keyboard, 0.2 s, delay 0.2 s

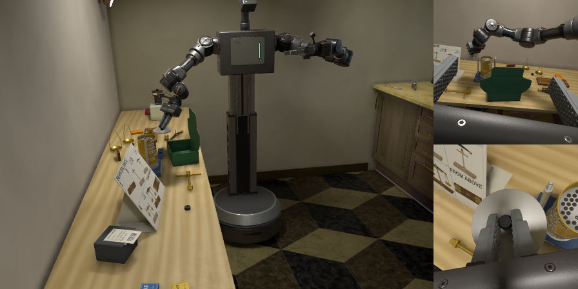R -295 556 1801, -46 75 -47, -71 0 70, 15. L 393 250 2107, -99 7 -13, -12 13 98, 110. Base. Camera 1637, -1 35 94, 100 3 0

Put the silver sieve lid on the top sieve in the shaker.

R> x15 B -20 0 0.1
